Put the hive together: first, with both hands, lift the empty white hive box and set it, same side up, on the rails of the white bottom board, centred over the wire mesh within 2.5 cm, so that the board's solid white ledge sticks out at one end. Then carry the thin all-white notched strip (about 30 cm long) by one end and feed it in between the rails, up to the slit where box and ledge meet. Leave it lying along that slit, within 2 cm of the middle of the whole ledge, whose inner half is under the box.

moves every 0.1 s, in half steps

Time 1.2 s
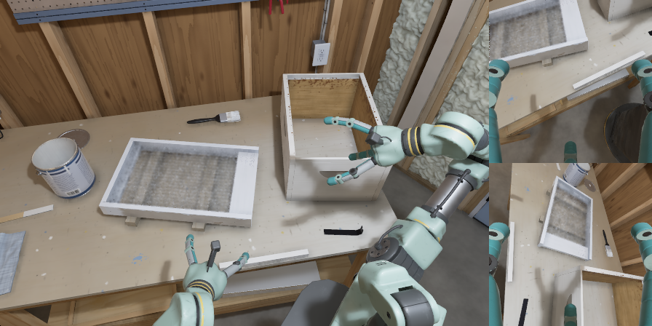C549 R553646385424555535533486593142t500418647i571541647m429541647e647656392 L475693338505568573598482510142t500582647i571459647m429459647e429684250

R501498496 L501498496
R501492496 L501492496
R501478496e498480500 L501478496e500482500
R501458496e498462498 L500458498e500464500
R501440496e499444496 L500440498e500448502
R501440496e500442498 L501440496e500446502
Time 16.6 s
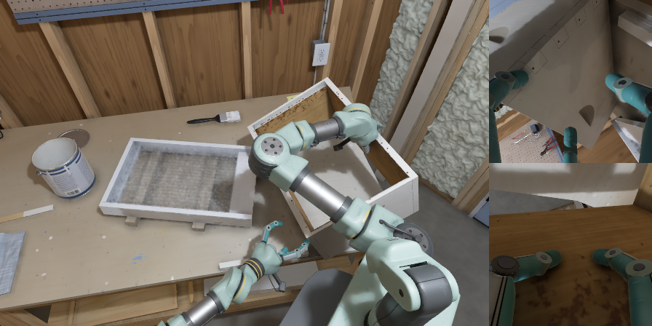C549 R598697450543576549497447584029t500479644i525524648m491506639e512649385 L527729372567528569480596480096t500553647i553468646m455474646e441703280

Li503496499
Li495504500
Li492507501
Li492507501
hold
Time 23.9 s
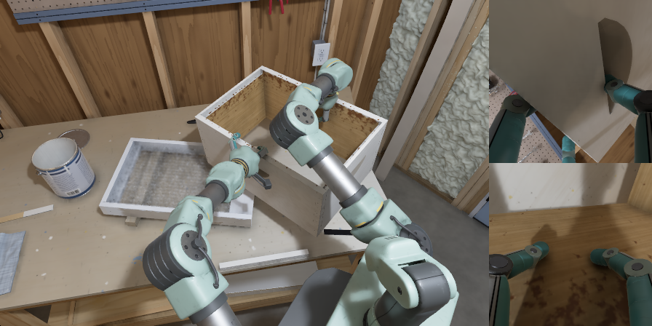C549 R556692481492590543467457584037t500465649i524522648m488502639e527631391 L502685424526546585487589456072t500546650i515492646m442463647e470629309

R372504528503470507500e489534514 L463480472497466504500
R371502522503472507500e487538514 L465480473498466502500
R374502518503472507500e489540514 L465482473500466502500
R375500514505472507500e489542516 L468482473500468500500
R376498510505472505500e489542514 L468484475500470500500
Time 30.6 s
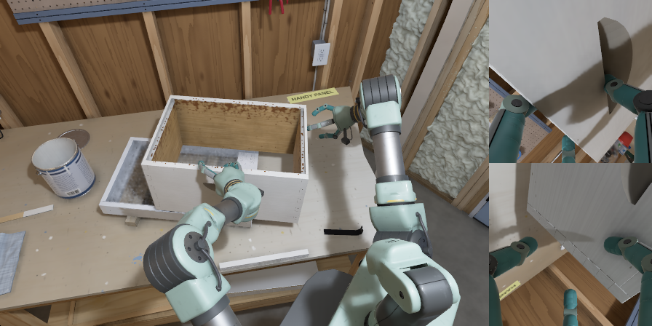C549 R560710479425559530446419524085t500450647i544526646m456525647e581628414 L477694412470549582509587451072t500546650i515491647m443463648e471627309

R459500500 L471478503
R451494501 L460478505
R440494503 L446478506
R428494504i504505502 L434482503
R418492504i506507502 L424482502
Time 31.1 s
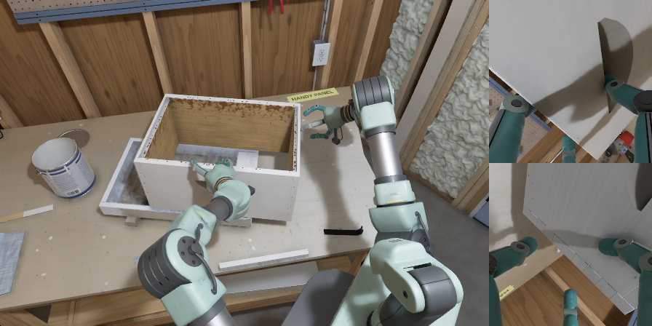C549 R551711480425559530446419524081t500450647i540521645m456525647e575628413 L470693414470548582509587452071t500546650i515491647m443464648e467629307

R416492504 L425484500
R416492504i507508502 L427484498
R422492505i508509502e424522493 L433484499
R422490505i509510502e416528492 L433484501
R422490505e404538490 L433484501
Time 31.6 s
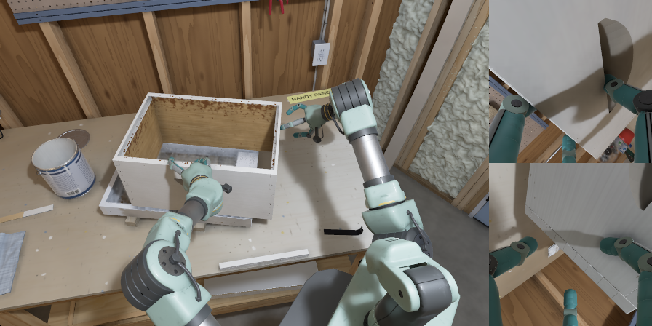C549 R537711482425559530446419524082t500450647i541522646m456525647e562630412 L455692416470548582509588452071t500546650i515491647m443465648e461633304

R418490504i509510501e405540486 L430484503
R416490504i510511500 L429486500e481530502
R414490504i510511500e424540483 L429486500e481532502
R416490504e422544483 L431488501e485534505
R416490502i510511500 L433486501e491530513
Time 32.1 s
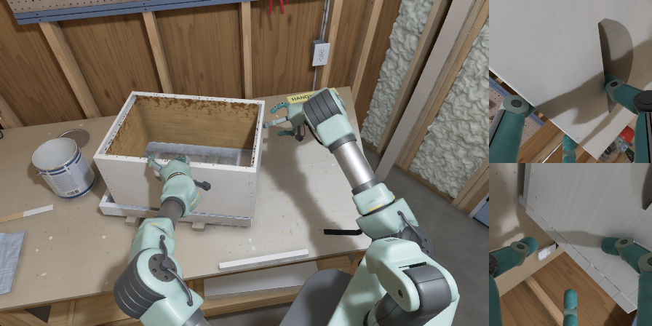C549 R520710485425559530446420524083t500450647i542523647m456525647e547636409 L438692418470548582509587452071t500546650i515491647m443465648e457638302

R416488502i511512500 L433486499e495528513
R420488503 L437486498e495532513
R429488500i512512499 L445486498e491536513
R447488498 L462490497e490538510
R474490495i512512499 L483496493
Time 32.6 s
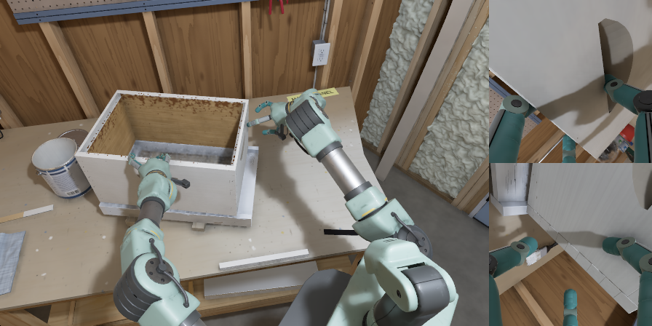C549 R506710486425560530445420524084t500450647i543524647m456525647e538641406 L423691420470548582509587452071t500546650i515491647m443465648e454644303

R502490492 L502506490
R528490491 L512510490e493528505
R534490490 L516510491
R528494493i505506499
Ri494494500
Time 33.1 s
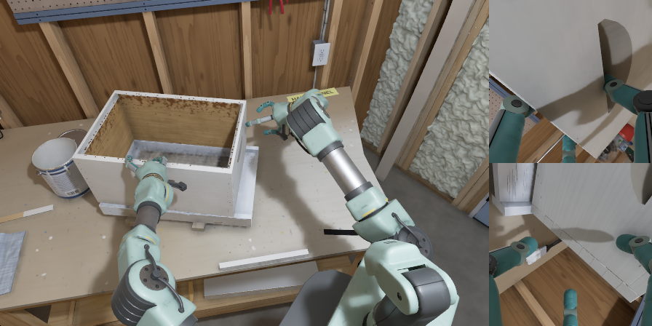C549 R509709485425559530446419524094t500450647i553535646m456525647e539640407 L421693419470547583509588453071t500546650i515491646m443464648e453647303

Ri491491501 L513500494
R506496499i491491501 L515498497
hold
R503496496 L513498494
hold
L515498497
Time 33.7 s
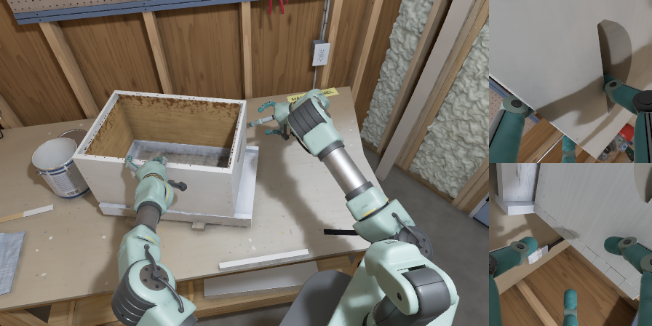C549 R510709486425559530446419524085t500450647i544526647m456525647e540640407 L421693420469548582509588453071t500545650i515490646m443464648e453647303

R502498500505502495500t500508500i493496500m507496500 L513504496t500487498i499502499m501503500
R506504509511504486500t500512500i490494500m510494500 L514504492t500501500i500501500m500500501
R510510522521510474500t500512500i490494500m510494500 L512502488t500501500i502499500m499499500
R515514536532514461500t500501500i499499500m502499500 L512502482t500502499i503498500m497498500
R519508547544518452500t500508498i490494497m510494497 L510504480t500502499i504498500m496498500
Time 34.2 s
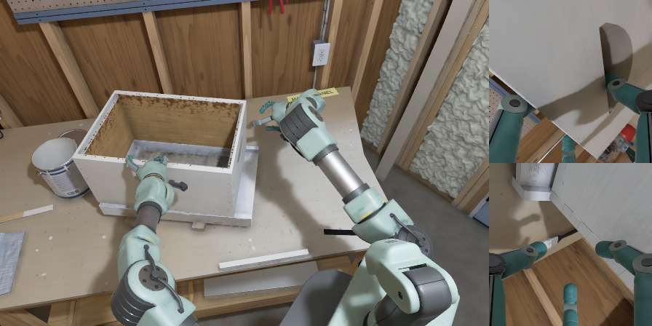C549 R512712491437565542435426518065t500460647i535521647m465520647e535642404 L422693419470547583509588453076t500549650i516489646m441463648e452647302

R526498554552522441500t500504500i497498500m503498500 L507504477t500508498i512494500m492496500
R528482554559526436500t500508499i491494498m509495498e411554442 L505500476t500514497i529485499m490496499
R532466553564530433500t500515496i482489494m518490494 L502494478t500516497i546476496m492498499
R534450545568532432500t500499501i500500501m499501501 L502480480t500509498i539479496
R537436538570532432500i505503502 L501464482i518490499m498500500
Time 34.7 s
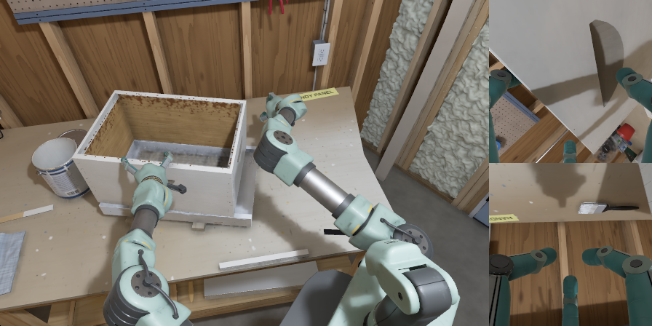C549 R519709502474562574412454507033t500473644i521512643m480512643e517652393 L422692416470548583509588453124t500565646i556468645m431459647e450645299

R536426525570532434500 L504452478t500499500i501499501
R536418513571532436500 L504446470i494503502m499500500
R533414500573532437500t500499500 L501452455
R529412489575530437500 L496466436
R524414480575524437500 L492482415m501501500
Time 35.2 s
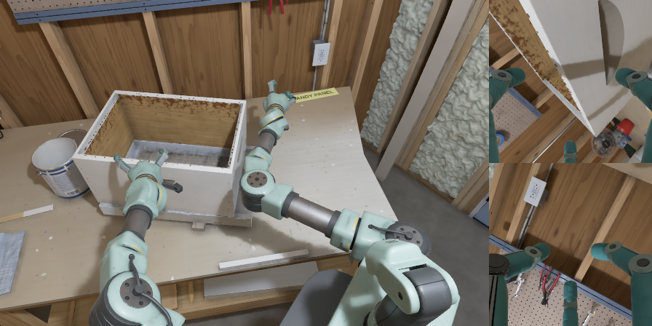C549 R528690507516516597401497517055t500465647i531518647m469518647e505677380 L421683409470548583509588453124t500564646i556468646m429459647e449637293

R517418477576518435500 L489492398m503502499
R505424474576510433500 L487502387m505503499
R493428474577500431500 L486510385m505503499
R475432473573488431500 L486516385m505503500
R457438469569478428500 L487520387m505503500
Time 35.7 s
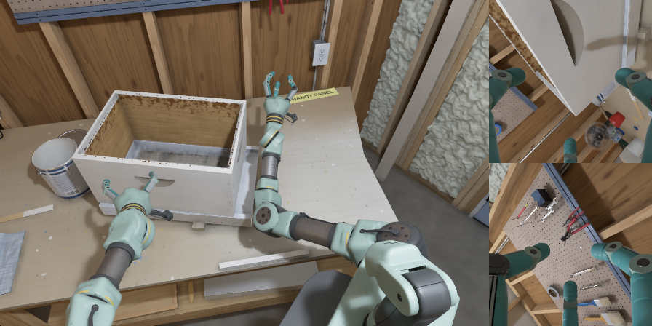C549 R526673502512458590409531527055t500465647i531518647m469518647e516713380 L417684386470548583509588453118t500564646i556468646m436463646e440636271

R436442461563470427500 L487522387m506503500
R420448452559464426500e664596569 L485522387m506504500
R406452439555460425500e665564573 L483524387m505503500
R396456425553456425500e668532581 L483522387
R393460410551452424500e670502588 L484522393
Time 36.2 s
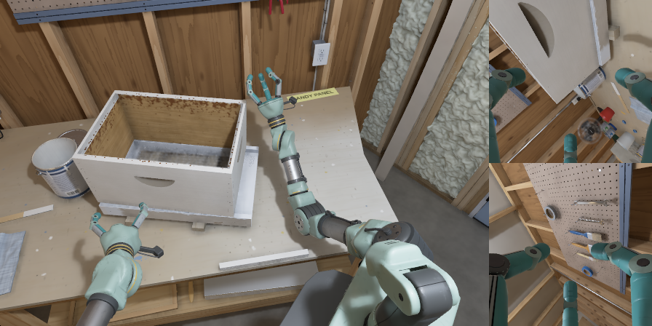C549 R507662490462432563427564526055t500465647i531518647m469518647e549733392 L414689363470548583509588453113t500564646i556468646m444467646e435640249

R394462394551450424500e665470593 L486518406e494526415
R403466379551450428500e655442593 L491512429e496528436
R416468366550450432500e640418588 L496506458
R433474354547452436500e625404579
R451476346546452440500
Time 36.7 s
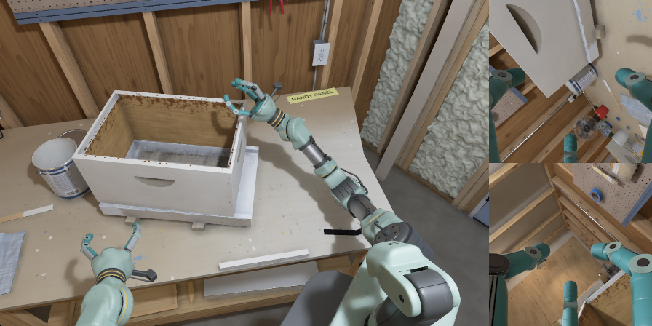C549 R487656463417447519454583531055t500465647i531518647m469518647e580723410 L412691352470548583509588453113t500564646i556468646m444468646e434645235

R468482339546454444500
R481486333545456448500
R494494332546458452500
R505502330545458456500
R510516333544458460500
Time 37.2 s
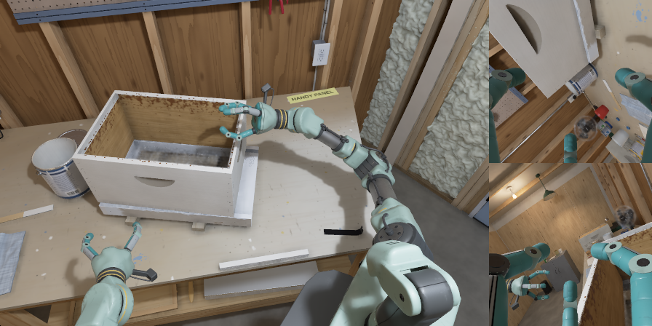C549 R482656432404476483471585545055t500465647i531518647m469518647e597703419 L412691352470548583509588453113t500564646i556468646m444468646e434644235

R514528334544460462500
R513544340546460462500
R512558343548462462500
R508574353548462462500
R502590362548464462500
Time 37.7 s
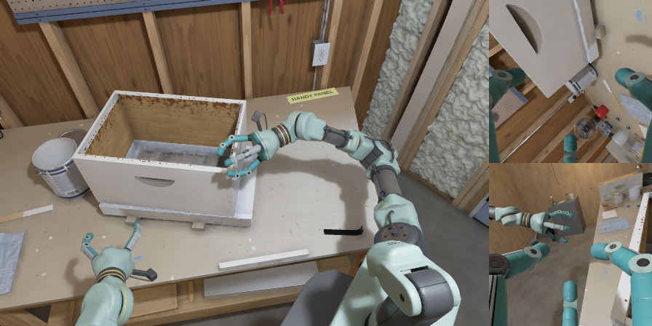C549 R484669395413516453478572566055t500465647i531518647m469518647e599692422 L412691352470548583509588453113t500564646i556468646m444468646e434644235

R496606375548466461500
R489620388549468459500
R482630403548470454500
R478640416546474452500
R475644430546478452500
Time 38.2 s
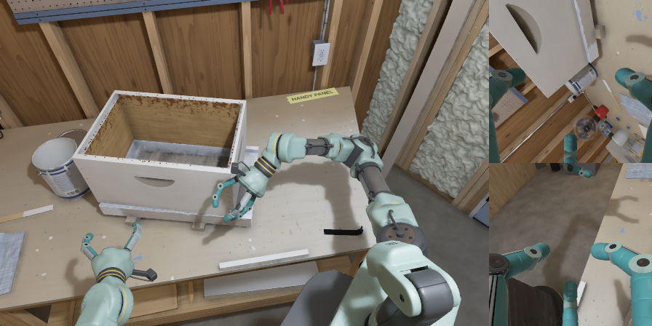C549 R482697374436557449482554582055t500465647i531518647m469518647e584689424 L412691352470548583509588453113t500564646i556468646m444468646e434644235

R477648441544480450500
R481646451544484450500
R487642463542486451500
R493634472544488453500
R500626482543490455500
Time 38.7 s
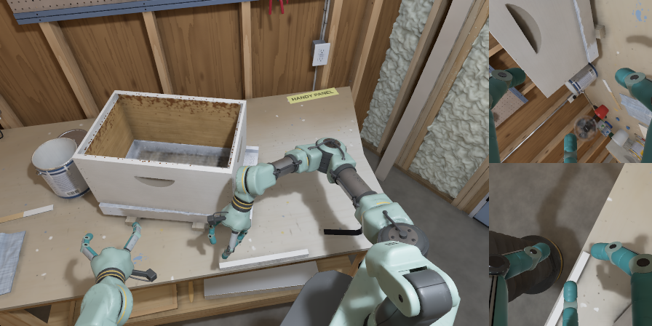C549 R479728366467588466487532594055t500465647i531518647m469518647e561688421 L412691352470548583509588453113t500564646i556468646m444468646e434644235

R504614491545492458500
R508604500546494460500
R511592508546494464500
R511578514545494468500e420498460
R513564517540494473500
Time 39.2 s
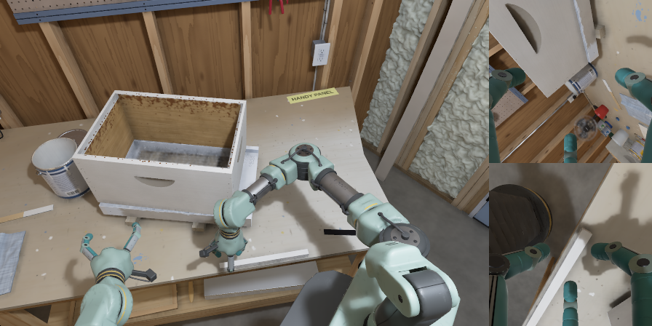C549 R481749368494600495487504599055t500465647i531518647m469518647e542686414 L412691352470548583509588453113t500564646i556468646m444468646e434644235

R511548518535494478500
R508530514525496485500
R506514509
hold
R504500501502500500500
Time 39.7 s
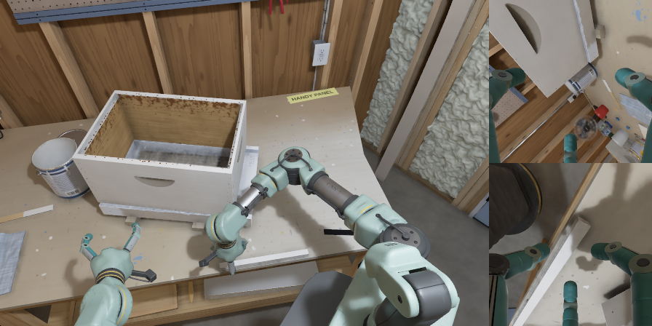C549 R482755370503600509485492598055t500465647i531518647m469518647e534686409 L412691352470548583509588453113t500564646i556468646m444468646e434644235

hold
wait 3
L504498501
R504498503 L506498503
L507498505
hold
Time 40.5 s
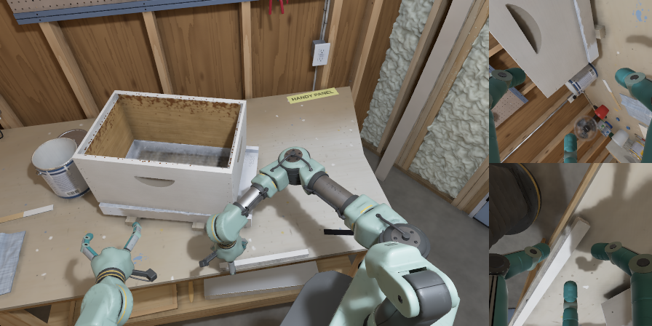C549 R482755371503600509485491598055t500465647i531518647m469518647e534686409 L412691352470548583509588453113t500564646i556468646m444468646e434645235

R504498501
hold
hold
R502510498
R502524498
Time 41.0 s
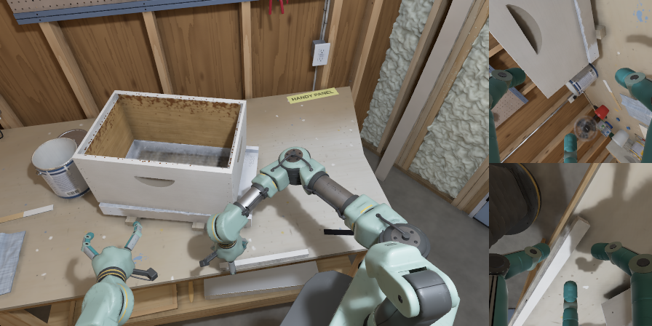C549 R482756371502600509485491598055t500465647i531518647m469518647e534686410 L412691353470548583509588453113t500564646i556468646m444468646e434645236

R502538498
R504542499
R502538500500498502500
R504532501
R502520500
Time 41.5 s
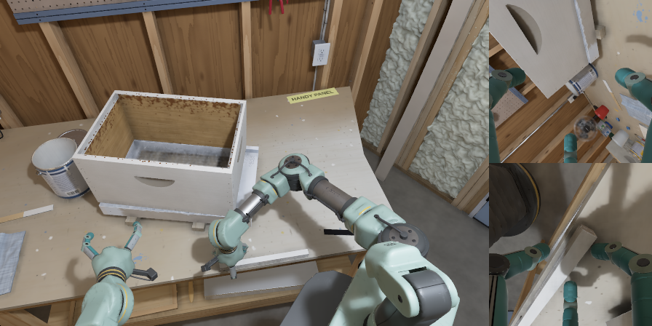C549 R482764371502600509484491598055t500465647i531518647m469518647e535692409 L412692353470548583509588453113t500564646i556468646m444468646e434645236

hold
hold
hold
Rt500511500i491495500m509495500
Rt500511502
Rt500518497i491495500m509495500
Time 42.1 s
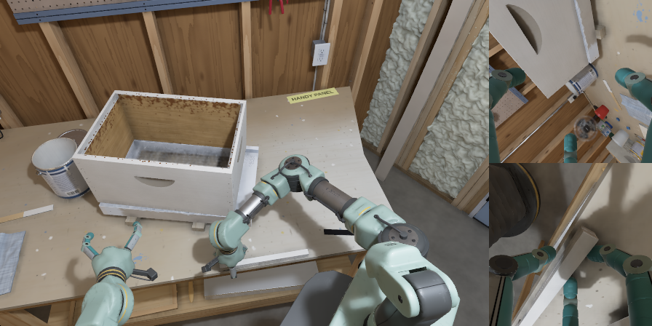C549 R482765371502600509484491598039t500474648i524514647m476514647e535693408 L412691353470548583509588453113t500564646i556468646m444468646e434645236

Rt500520495i494497500m506497500
Rt500521492i497498500
Rt500519493i497497500m504497500
Rt500518492i496492498m505493498
Rt500518492i494487496m507487496
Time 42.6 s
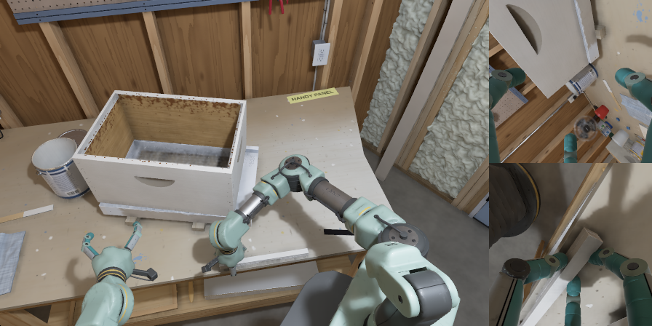C549 R482765371502600509484491598029t500488645i521518648m479517648e535693408 L412691353470548583509588453113t500564646i556468646m444468646e434645236

Rt500519491i493482494m507482494
Ri491481494m509481494
Ri491481493m509481493
hold
hold
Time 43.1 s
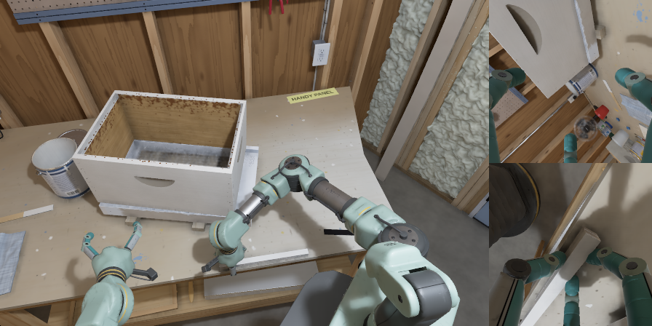C549 R482765371502600509484491598027t500486647i520515647m479514647e535693408 L412692353470548583509588453113t500564646i556468646m444468646e434645236

R502478498
R504454499
R506424503500496500500e500454510
R509408506502492500500
R518406512504480501500
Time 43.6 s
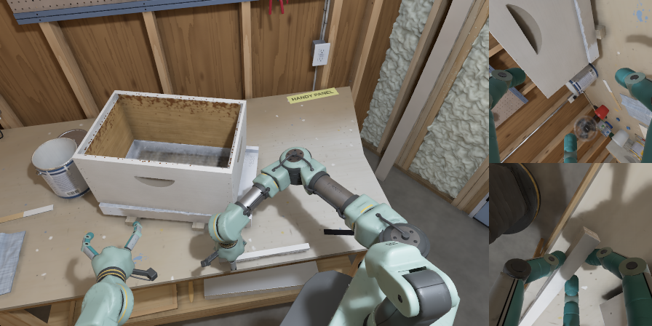C549 R482753371501600509481491598027t500485647i520514647m479514647e535687410 L412691353470548583509588453113t500564646i556468646m444468646e434645236

R527416518506468501500
R536440523506458501500
R540460526507452503500
R541476528507450503500
R541482530507450503500e550510524
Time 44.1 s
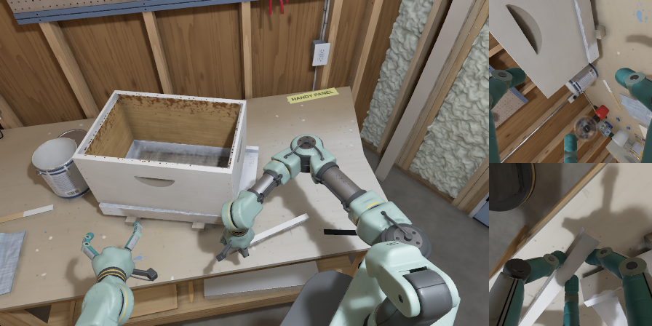C549 R489743376495599514453486587027t500485647i520514647m479514647e543679415 L412691353470548583509588453113t500564646i556468646m444468646e434645236

R541482528507450503500e556516525
R541482530507452503500
R540484534509452504500
R537486540509452504500
R535490550509452504500
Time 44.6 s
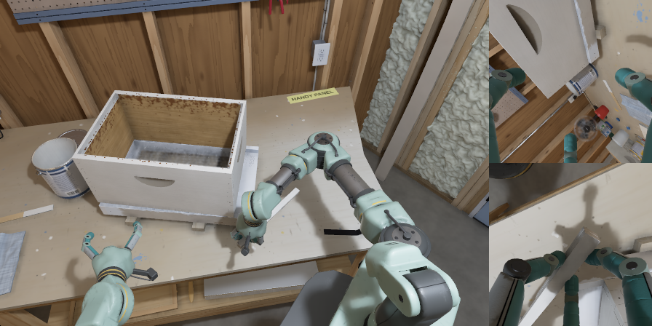C549 R497740384487598516426479564027t500485647i520514647m479514647e555681420 L412691353470548583509588453113t500564646i556468646m444468646e434645236

R531490559507454503500
R527494568508456502500 L502498498
R524496576507458503500
R523498582507458503500
R522500588507458503500
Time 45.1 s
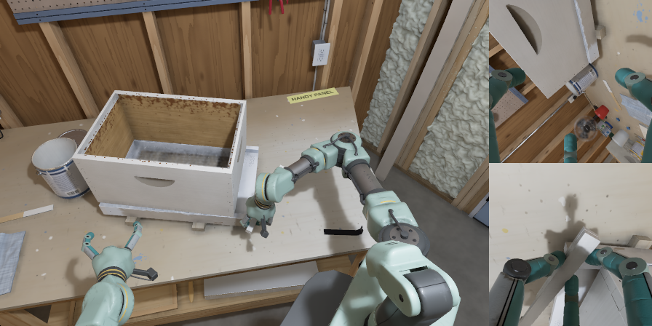C549 R501740397480597516412475540027t500485647i520514647m479514647e573685424 L412692353470548583509588453113t500564646i556468646m444468646e434645236

R517500589507460503500
R513502588507462503500
R498502583506466503500
R484504574506470503500
R472504560504478503500
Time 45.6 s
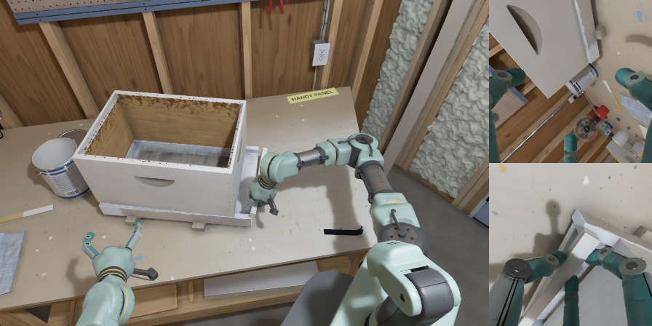C549 R502741416474596513405472513027t500485647i520514647m479514647e586688424 L412691353470548583509588453113t500564646i556468646m444468646e434645236

R471504545504484501500e482520497
R479500526
hold
hold
hold
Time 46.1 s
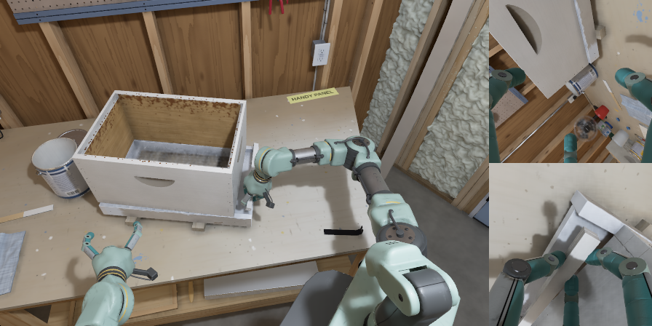C549 R498741421473595513404472508027t500485647i520514647m479514647e584690424 L412692353470548583509588453113t500564646i556468646m444468646e434645236

hold
hold
R500498498
hold
R498498498
hold
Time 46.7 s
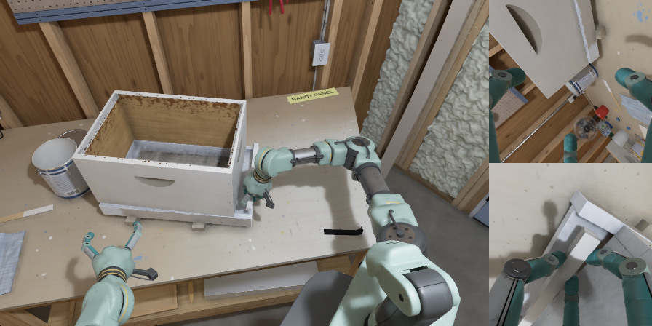C549 R498741421473595513404472508027t500485647i520514647m479514647e584690424 L412692353470548583509588453113t500564646i556468646m444468646e434645236

hold
hold
R494506497
R488518498502500502500
R484526499
R486528499
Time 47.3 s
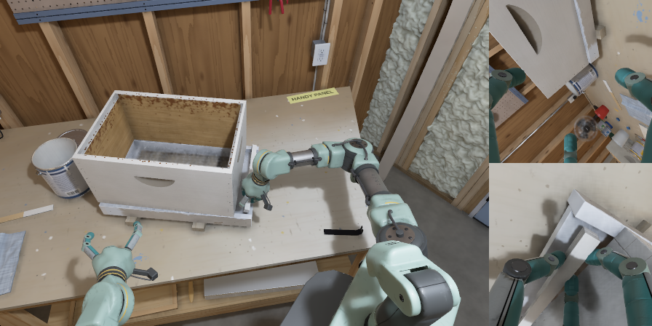C549 R496745421472595513405471508027t500485647i520514647m479514647e583692423 L412692353470548583509588453113t500564646i556468646m444468646e434645236

R490524498
R496520499
R500516498
R500512498
R500510498
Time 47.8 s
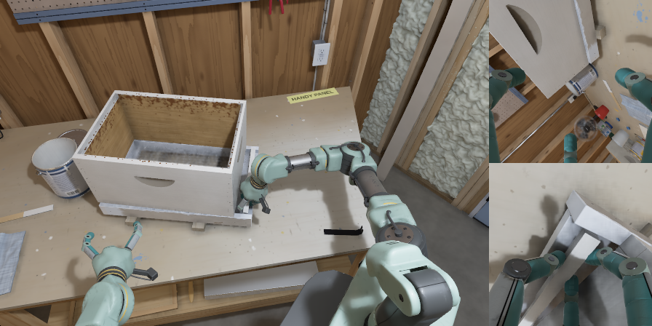C549 R495749422472595513405471508027t500485647i520514647m479514647e582694423 L412692353470548583509588453113t500564646i556468646m444468646e434645236

R500510498
hold
R500504498
hold
hold
Rt500516492i500498500m501498499
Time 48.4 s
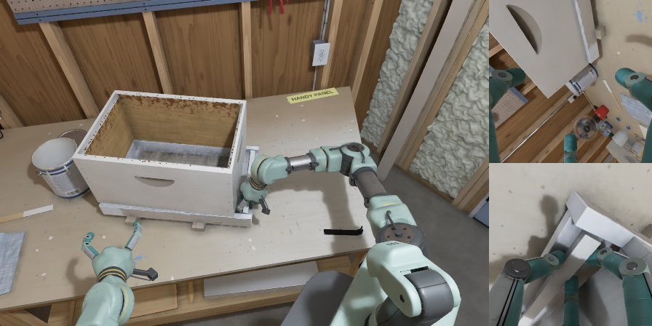C549 R495750422472595513405471508027t500485647i519515646m479514647e581695422 L412691353470548583509588453113t500564646i556468646m444468646e434645236

R502500498t500506498i500499500m500499500
R502498498t500499500i501500500m499500500
R500492498t500496501i502498500m498498500
R503488496t500495500i503499499m497499499
R505482497t500496500i504500500m496500500
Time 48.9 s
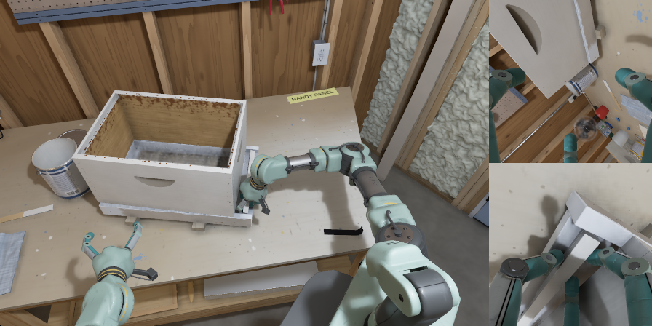C549 R495750422472595513405471508033t500482648i521516646m477516647e581695422 L412692353470548583509588453113t500564646i556468646m444468646e434645236

R509466498t500483499i512504500m490504499
R512454500500500502500t500477498i518507500m485507499
R524462515497500506500t500477499i519508500m484508499
R540482534495500513500i511505500m490505500
R558500558494500519500i503501500m497501500
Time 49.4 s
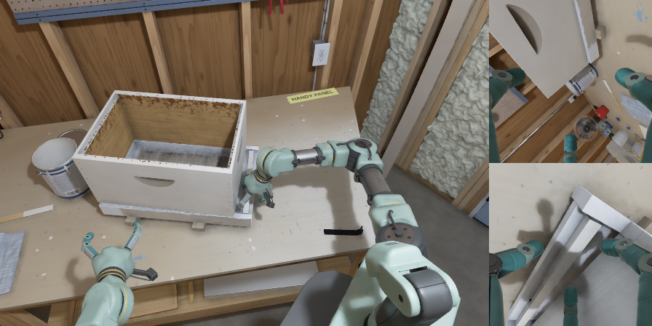C549 R499744425468594512406467508076t500456647i541524647m460523647e586692423 L412692353470548583509588453113t500564646i556468646m444468646e434645236

R571510575493500525500i499499500
R575514584490500529500
R573518586490500529500
R552526577493500523500
R526534564
